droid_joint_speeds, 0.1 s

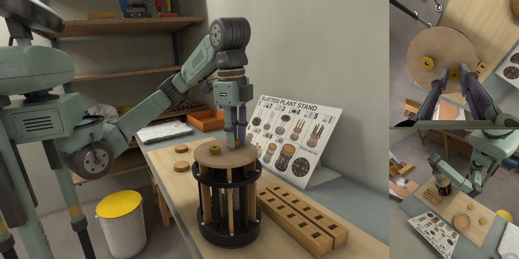R joints -32 109 61 103 63 112 153, 608 -166 1069, 1 0 -100, 81 58 0, 25. Torso joints 613. Base. Camera 382 -645 1272, 24 92 -31, 96 -28 -9

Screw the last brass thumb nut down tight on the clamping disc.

[-0.13, 0.24, 0.15, -0.02, -0.17, -0.22, -0.74, 0.71, -0.007, 0.000, 0.000, 0.00]
